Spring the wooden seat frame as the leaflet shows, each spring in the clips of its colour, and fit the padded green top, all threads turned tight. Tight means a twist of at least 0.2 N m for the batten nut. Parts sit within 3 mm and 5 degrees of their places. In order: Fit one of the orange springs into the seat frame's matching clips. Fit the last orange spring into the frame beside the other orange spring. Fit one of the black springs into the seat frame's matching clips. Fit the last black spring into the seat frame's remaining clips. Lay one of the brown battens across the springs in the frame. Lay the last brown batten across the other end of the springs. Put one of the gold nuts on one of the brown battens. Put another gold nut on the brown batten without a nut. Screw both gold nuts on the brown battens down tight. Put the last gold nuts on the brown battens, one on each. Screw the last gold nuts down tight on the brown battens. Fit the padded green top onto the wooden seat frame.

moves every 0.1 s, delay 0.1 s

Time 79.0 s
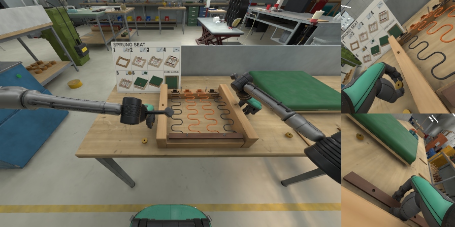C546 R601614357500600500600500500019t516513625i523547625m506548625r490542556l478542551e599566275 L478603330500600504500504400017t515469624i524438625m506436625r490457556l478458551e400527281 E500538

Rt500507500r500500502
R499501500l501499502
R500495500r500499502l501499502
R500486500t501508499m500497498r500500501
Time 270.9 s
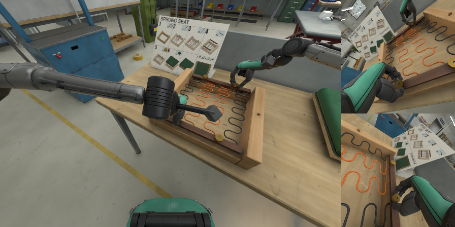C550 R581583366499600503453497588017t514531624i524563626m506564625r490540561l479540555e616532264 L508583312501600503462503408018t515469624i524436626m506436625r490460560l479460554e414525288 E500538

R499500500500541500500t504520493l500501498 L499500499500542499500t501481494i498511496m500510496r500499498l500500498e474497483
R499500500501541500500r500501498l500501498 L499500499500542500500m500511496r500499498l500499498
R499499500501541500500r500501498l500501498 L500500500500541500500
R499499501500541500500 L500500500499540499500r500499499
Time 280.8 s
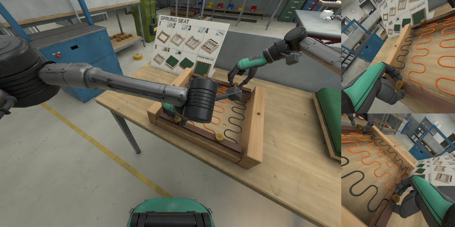C550 R581583366496600502406496535028t515526624i523568625m506569625r490540566l478540559e604538277 L508583312499600503532503405028t515475624i523432625m507432626r490460566l478461559e432528294 E500538

hold
hold
hold
R500501500t500504500i500496500m500496500 L500501500t500496500i500505500m500506500e501494499
R500502500 L500502500e501490499
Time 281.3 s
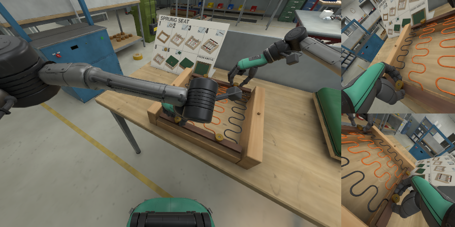C550 R581583366496600502406496535028t515526624i523568625m506569625r490540566l478540559e604538277 L508583312499600503532503405028t515475624i523432625m507432626r490460566l478461559e432528294 E500538

R500501500500501500500i500496500m500496500 Lt500496500i500505500m500506499e501489499
Rt500503500i500496500m500496500 L500501499500501500500t501501500i500505500m500500499
R500500500500503500500t500499500i500496500m500501500 L500501499500502500500i500505500
R500500499500505500500t500504499i500498499m500498499 L500500499500504500500t501493498i500503499m499505498e497496499
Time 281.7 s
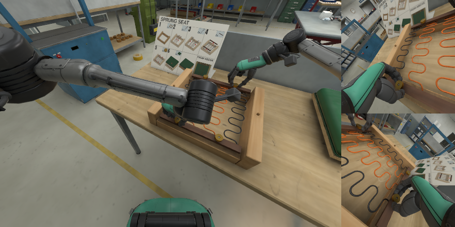C550 R581584366496600501407496536020t515529624i524564625m506564625r490540566l478540559e605538277 L508584312499600504532504405023t515474624i524437626m507434625r490460566l478461559e432525294 E500538

R500500499500512500500t501517495i499493498m500493497r500501498l501500498 L500500499500510500500t502480495i499508497m499511497r500500498l501499498e491496498
R500500499500520500500t503528489i498488495m500487494r500500497 L500500499500516500500t503469489i498514494m499516494r500500497
R500500499500531500500t503522492i498490497m500490496l501500497 L500499499500525500500t505468488i497516494m499517493l501499497
R499500499500540500500t503522493i498489497m499488496r500500497 L499499499500533500500t505469487i497516493m499518492r500500497
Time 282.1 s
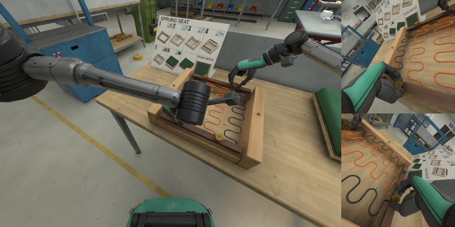C550 R581584366497600502414496552017t515531624i524562625m506564625r490540564l479540558e609538272 L508584312499600504519504402017t514469624i524439625m506436625r490460564l479460558e428524293 E500538

R499500499500543500500t503522492r500500497l500500498e519489475 L499499499500536499500t503473489i497515494m500516493r500500497l500500498
R499500500500543500500t504527489i498486495m499486494r500500497l500500498 L499499499500536499500t502471487i498517493m500517492l500500498
R499500500500544500500t504530487i498485494m500484493r500500497l500500498 L499499499500535499500r500500497l500500498
R499500500500544500500l500501498 L499499499500535499500l500499498
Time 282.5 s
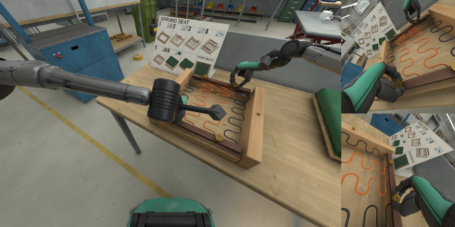C550 R581584366499600503458497591016t515531624i524562625m506563625r490540561l479540555e617535263 L508584312501600503470503405015t517468624i524439625m506437625r490460561l479460555e414524288 E500538

R499500500500540500500t505530487r500501497l500501498 L499499499500532499500i496516494r500499497l500499498
R499500501500534500500l500501498 L499499500500528499500
R499499501500523500500 L499499501500518499500t498472488i496513495m501518492r500499498l500499498
hold
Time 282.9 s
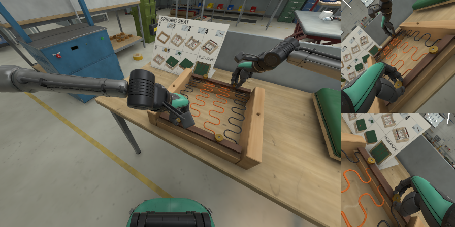C550 R581584366500600504513496599015t513532623i525561625m506563625r490541558l478541553e617533264 L508584312502600503430504429013t519467623i524441624m504437625r490459558l478459552e405526283 E500538

Rt507530487r500501499l500501499
Rt508529488i496487495m499485493 L500499500500500500500t496472488r500499499
R500499500500501500500t507521493i497491497m499489496l500501499
R500500501500506500500t507524491i497489496m499488495r499501499 L499500500500505500500t495472488r499499499
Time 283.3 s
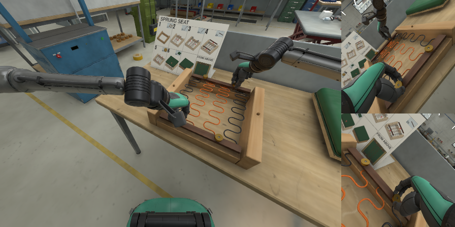C550 R580584366500600504522496598015t514532624i525561625m506563625r490541557l478542551e616533265 L508584312503600503426504433013t519467623i524441625m506437625r490459557l478458551e403526282 E500538

R500500501500513500500t507528488i497487495m500486494e495496507 L498500500500511500500
R500500501500517499500t506531486i497485494m500486493r499501499 L498500501500514500500
R500500501500518499500 L498500501500514500500t494472488r500499500e496497497
R500499501500518500500r500501500 L499499501500510500500
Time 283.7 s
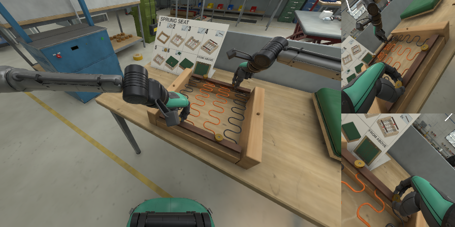C550 R580584366501600504536496593016t515531624i524561625m506563625r490542556l478542551e614532267 L508584312503600502418504443014t519467623i524441625m506437625r490458556l478458551e402526281 E500538

R500499501500517500500
R500499501500512500500
Lt493472487i498513495m499518491
hold
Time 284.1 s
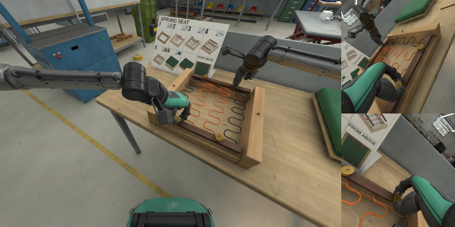C550 R580584366501600504556496583015t513532624i524561625m506563625r490543556l478542551e611532271 L508584312503600502414504450014t519467624i524441625m506437625r490457556l478458551e402526281 E500538

Rt509531486m499485493
R500499501500501499500 Lt492472488i497512496m500519491
R500499501500506500500 L499500501500505500500
R501499501500513500500 L498500501500511500500
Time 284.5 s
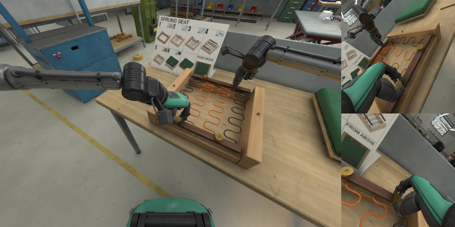C550 R580584366502600504557496582015t514532623i524561625m505563625r490543556l478542551e610532272 L508584312503600502413504450013t518467623i524442625m505437625r490457556l478458551e402526281 E500538

R501499502499517500500 L498500502500514500500
R501499502499518499500 L498500502500514500500t491473487m500519490
R501499501500519499500 L499500502500510500500
R501499501500518500500e487497512
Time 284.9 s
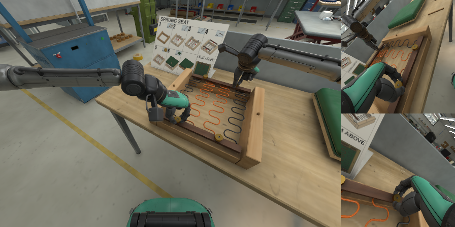C550 R580584367502600503572497569015t513532623i524561625m505563625r490543556l478542551e607533275 L508584312504600502406504465013t518467624i524441625m505437625r490457556l478458551e402527281 E500538

R501499501500513500500
Rt511531486 Lt490473488i498511496m502520490
hold
Lt489473488i498510496m500519491
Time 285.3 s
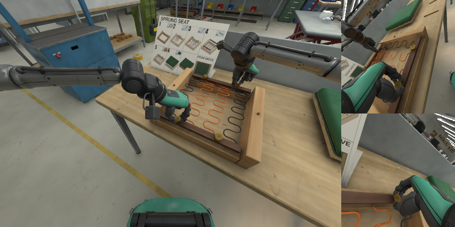C550 R580584367503600502583497556015t512532623i524561625m505563625r490543556l478542551e603532279 L508584312504600501405504468013t518467623i524442625m505437625r490457556l478458551e402527281 E500538

Lt493472487i498505497m495517492
Rt512530486 Lt497473488i499500500m495518492
Lt499475489i499502498m498519490
hold
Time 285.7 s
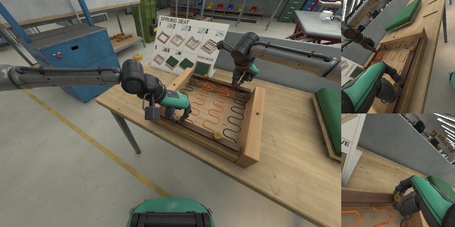C550 R581584367503600502583496555015t513532623i525561625m505563625r490543556l478542551e603532279 L508584312504600501405504469008t510466623i522450621m508436625r490457556l478458551e401527281 E500538

Lt500474489i499504498m496519491
Lt501474489i500501500
R500499500500503500500t510530487i496484494m500484493 L499499501500502500500
R500499501500509500500 L499499503500507500500t502474490i500502500m498522490
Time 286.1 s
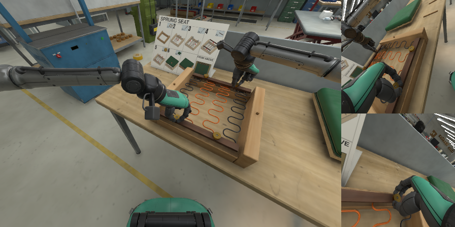C550 R581584367503600502583496555015t515533623i525562625m505563625r490543556l478542551e603532279 L507584312504600501405504469005t510465622i521453620m506436625r490457556l478458551e401527281 E500538

R501499501500513500500 L499499505500512500500t502476490m499523489
R501499501500509500500 L498499506500514500500m501524488
L498500506500512500500t500476490i500502500m503525488
L499500503501507500500m497520491
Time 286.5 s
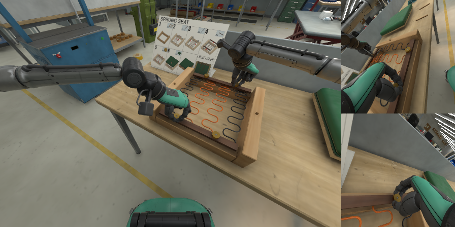C550 R581584367503600502589497545015t515532623i524562625m505564625r490543556l478542551e600532281 L507584312504600500402504483001t513463622i521454620m508439624r490457556l478458551e402529281 E500538

L500499502500503500500t507480492i499504499m497508498
Lt506487496i500502500m497505500
Lt503508504i502491504m498495504r500503510l501503509
R500500500500503500500 Lt503508503i502493502m500496502r500502507l501502506
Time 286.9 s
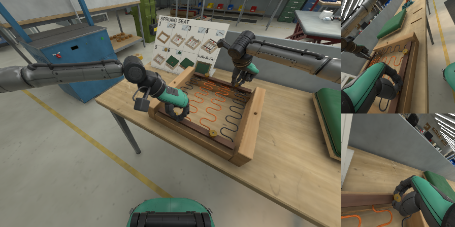C550 R581584367503600502589497545015t516532624i524562625m505564625r490543556l478542551e600532281 L507584313504600500401504490000t512454621i522451623m507448623r490457556l478458551e403531282 E500538

R501500501500509500500 Lt502509503i501493502m500495502
R501499501500512500500 Lt501507501i500495500m500495500r500500502l500500502
R502499500500509500500 Lt500506501i500495500m500495500r500500502
R501500500 Lr500500502
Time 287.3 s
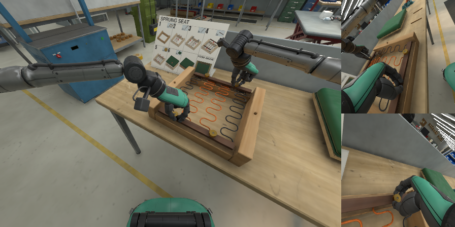C550 R581584367503600502593497536015t515532624i524561625m505564625r490543556l478542551e598533283 L507584313504600500401504490005t515463624i524443625m506443625r490459564l479460557e403531282 E500538

Lr500500502l500500501
hold
hold
R501499500500508500500
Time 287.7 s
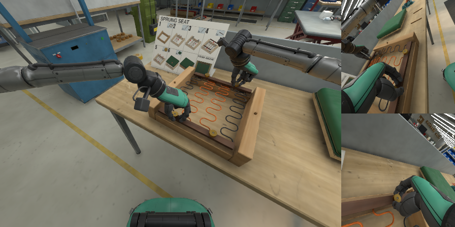C550 R581584367503600502594497534015t514532624i524561625m505564625r490543556l478542551e597533283 L507584313504600500401504490013t515467624i524439625m507439625r490460566l478461559e403531282 E500538

R502499500500513500500
R501500500500511499500
hold
hold
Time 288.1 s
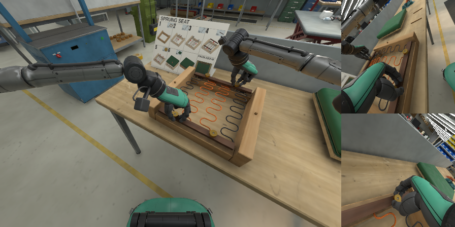C550 R582584368504600501598496521006t525540622i523558624m505563625r490543556l478542551e594533285 L507584313504600500401504490013t515467624i524439625m507439625r490460566l478461559e403531281 E500538

Rt494524489m501483493
R497498498t492513494i499488496
R498498500 L498497499
R500498502t492515493i499487495m499486494 L499491499e499492499
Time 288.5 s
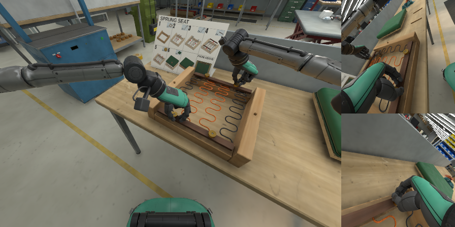C550 R582584368504600501598496520000t528549618i522556624m507558624r490543556l478542551e594533285 L507584313504600500401504490013t515467624i524439625m507439625r490460566l478461559e403531281 E500538

R502497504t492515493i498488495 L499484499
R501495505t493512495i498488496m499490496 L500480500
R500491504501500500500t494509497i498488496m500494498 L499482500
R499488503t494506498i499488496m500497499
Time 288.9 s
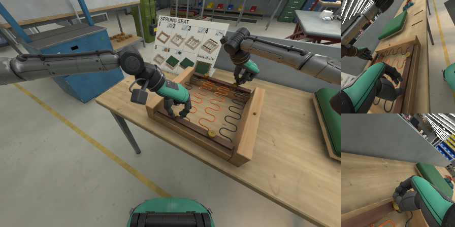C550 R584583369504600501598496520000t524550619i523558625m506550621r490543556l478542551e593533286 L507578313504600500401504490013t515467624i524439625m507439625r490460566l478461559e402528281 E500538

R499487502t491487505i501499500m500508505r500498507l501497506
R500485501
R500489500 L501499500
hold
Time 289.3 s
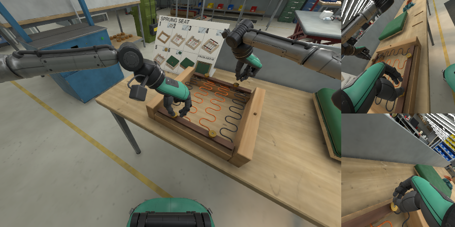C550 R584577370504600502598496520003t516538624i524556625m506556626r490541562l479539557e593531286 L507576313504600500401504490013t515467624i524439625m507439625r490460566l478461559e402527281 E500538

Rr500500502l500500502
Rr500500502 Lt500502500i500499500m500498500
Rr500500502 L499500501500498500500t500508500i500493500m500492500
Rr500500502l501500501 L498501503500494500500t500511500i500489500m500489500
L497502504500491500500
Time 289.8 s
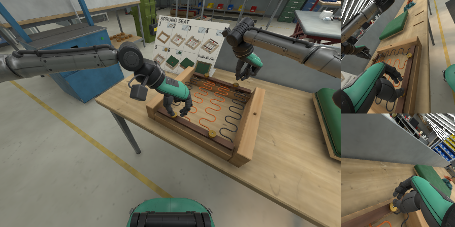C550 R584577370504600502598496520004t515537624i524556625m506557626r490541565l478539559e593531286 L507576314504600500401504486025t515473625i524433625m507433625r490460566l478461559e402527281 E500538

Rr500499501 L496502505500488500500
L496502506500486500500
L496502506500484501500
L496503505500485501500
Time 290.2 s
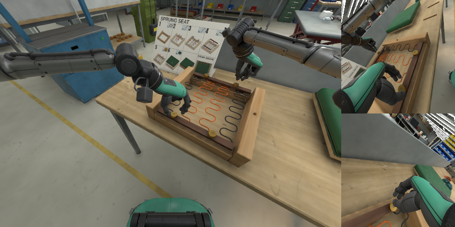C550 R584577370504600502598496520004t515537624i524556625m506557626r490540566l479539559e593531286 L505577316504600501405504470035t515478624i524428625m507428625r490460566l478461559e401525280 E500538

L497503505501486500500e499493498
R500499500 L498506503501491500500e500495499
L499509501500495500500
L500511500
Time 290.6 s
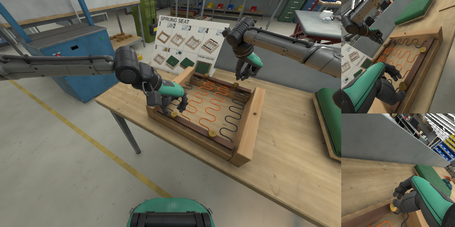C550 R584577370504600502598496520004t515537624i524556625m506557626r490540566l479539559e593531286 L504580318503600502411504454035t515478624i524428625m507428625r490460566l478461559e400523279 E500538

L500511500
L500507500
hold
hold
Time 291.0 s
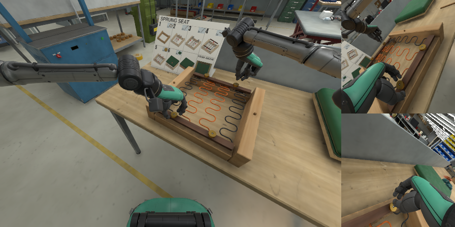C550 R584577370504600502598496520004t515537624i524556625m506557626r490540566l479539559e593531286 L504583318503600501412504453035t515478624i524428625m507428625r490460566l478461559e401525280 E500538

hold
L500501500t500495500i500503500m500504500
L500503500t500494500i500504500
Lm500504500
Lt500495500i500504500m500505500
L500500500500501500500t500496500i500504500
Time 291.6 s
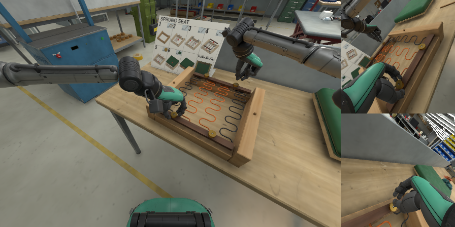C550 R584577370504600502598496520004t515537624i524556625m506557626r490540566l479539559e593531286 L504584318503600501412503453026t515473624i524431625m507432625r490460566l478461559e401525280 E500538

L500500500500502500500t500496500m500505500
L500500500500503500500t500501500i500504500m500499500
L500500500500505500500m500499500
L499500500500511500500i500504501
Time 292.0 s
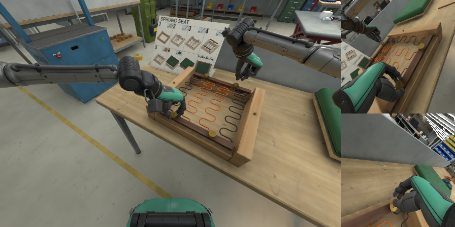C550 R584577370504600502598496520004t515537624i524556625m506557626r490540566l479539559e593531286 L504584318503600501410504456021t515471625i524435625m507435626r490460566l478461559e401525280 E500538

L499500500500518500500t500493498i499502499m500503499r500500499
L499500500500524500500t502480494i499508497m499509497r500500497l501500498
L500501500500525500500t503469488i498514494m499515494
L500500500500517500500t502466486i498517494m499515493r500500497l501499497
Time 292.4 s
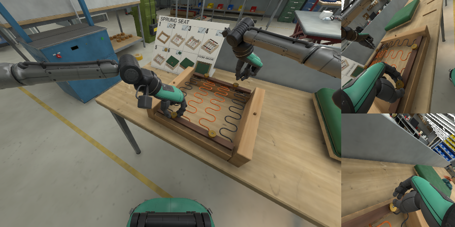C550 R584577370504600502598496520004t515537624i524556625m506557626r490540566l479539559e593531286 L504584318503600501403503478020t516471624i524435625m506435625r490460565l478461559e401529281 E500538

Lr500500497
Lt497469486m500515494l501500498
Lt496469486i497514495r500500497l500500498
L500500500500502499500l500500498
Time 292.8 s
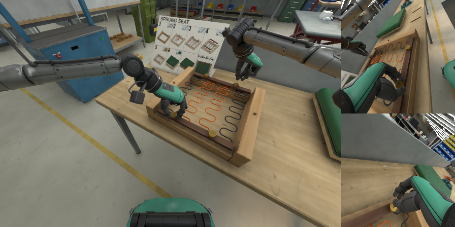C550 R584577370504600502598496520004t515537624i524556625m506557626r490540566l479539559e593531286 L504584318503600500400503492015t520468624i525438625m505437625r490460561l479460555e403531282 E500538

L500500501500510499500
L500500501501518500500t495469486r500499497l500499498e508505506
L501500500501514500500
L501500500500506500500t491469486l500499498
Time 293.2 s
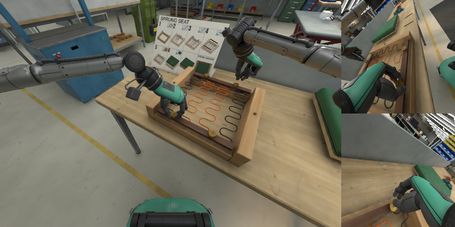C550 R584577370504600502598496520004t515537624i524556625m506557626r490540566l479539559e593531286 L504584318503600500400503508015t524468624i524438625m505438625r490459559l479459553e404532283 E500538

Lt489469486m501513494r500499498l500499498
Lt488469485
Lt494476490i498511496m501510495
Lt496492498i499504499m500504499r500500501l500500501
Lt500501500i500499500m500499500r500501501
Lt500501500i500499500
